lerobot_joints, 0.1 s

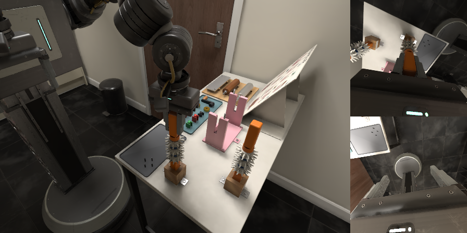R joints 146 14 -118 128 -47 35 -156, 373 -106 335, 0 0 -100, 0 -100 0, 110. L joints 113 -5 -133 57 -63 43 -111, 646 82 225, 0 0 -100, -100 -9 0, 24. Torso joints 733. Base. Camera 855 -218 562, -44 64 -63, 83 56 -1
{"right_j1.pos": 145.8, "right_j2.pos": 14.2, "right_j3.pos": -118.2, "right_j4.pos": 127.9, "right_j5.pos": -46.5, "right_j6.pos": 35.4, "right_j7.pos": -155.9, "right_grip.pos": 100, "left_j1.pos": 113.1, "left_j2.pos": -5.3, "left_j3.pos": -132.8, "left_j4.pos": 57.0, "left_j5.pos": -63.0, "left_j6.pos": 43.1, "left_j7.pos": -110.8, "left_grip.pos": 22, "t1.pos": 733.5, "forward.pos": 0.0, "left.pos": 0.0, "turn_left.pos": 0.0}

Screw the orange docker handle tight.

{"right_j1.pos": 145.8, "right_j2.pos": 14.2, "right_j3.pos": -118.2, "right_j4.pos": 127.8, "right_j5.pos": -46.5, "right_j6.pos": 35.5, "right_j7.pos": -156.0, "right_grip.pos": 100, "left_j1.pos": 113.0, "left_j2.pos": -5.4, "left_j3.pos": -132.7, "left_j4.pos": 56.6, "left_j5.pos": -63.3, "left_j6.pos": 43.2, "left_j7.pos": -123.7, "left_grip.pos": 18, "t1.pos": 732.7, "forward.pos": -0.1, "left.pos": 0.0, "turn_left.pos": 0.0}
